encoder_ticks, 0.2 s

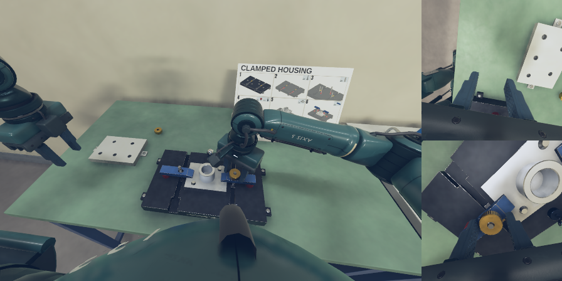R joints 72 22 -80 110 -104 98 115, 376 -32 85, -1 1 -100, 50 86 1, 44. L joints 100 92 -89 123 96 -100 121, 319 401 183, -1 0 -100, 100 -2 -1, 42. Torso joints 423. Base. Head 7 46. Camera 110 9 492, 69 8 -72, 12 -99 0
2872,2303,1143,3299,868,3164,3358,44,3185,3094,1038,3452,3140,910,3422,42,423,0,0,2048,2124,2569

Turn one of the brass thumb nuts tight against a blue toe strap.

2889,2310,1123,3303,879,3141,3056,44,3185,3094,1038,3452,3140,910,3422,42,423,0,0,2048,2126,2569
